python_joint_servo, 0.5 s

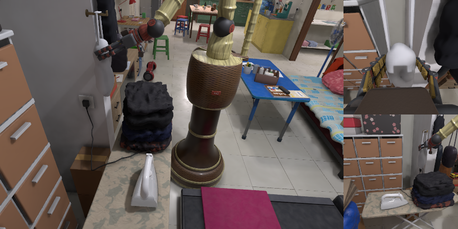R joints 45 5 53 77 -101 40 129, 426 -638 1251, 0 -89 -45, -100 0 0, 84. Torso joints 402. Camera 1399 -308 1585, -82 2 -57, -3 100 7
arm.servo_j([0.780, 0.085, 0.925, 1.342, -1.760, 0.704, 2.243])
arm.gripper.move(0.084)
torso.move(0.402)

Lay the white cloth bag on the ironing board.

arm.servo_j([0.733, -0.029, 0.877, 1.442, -1.646, 0.725, 2.140])
arm.gripper.move(0.068)
